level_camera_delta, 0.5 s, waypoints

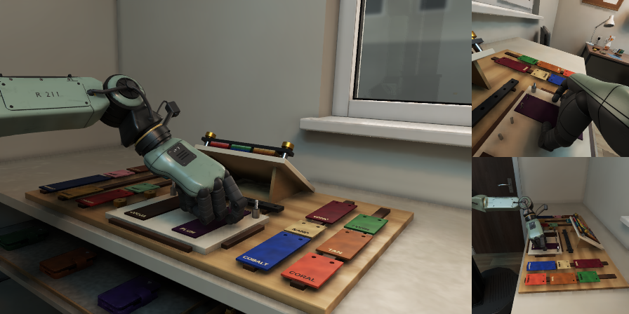R -32 245 661, 23 93 29, 80 -1 -60, 32, tips 20 21 133, 21 92 134, 8 53 82, -13 50 72. Camera 277, 0 20 98, 100 -3 0

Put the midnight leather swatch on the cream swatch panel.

R475466517500500500503t500497502i500502503m500500507r500499506
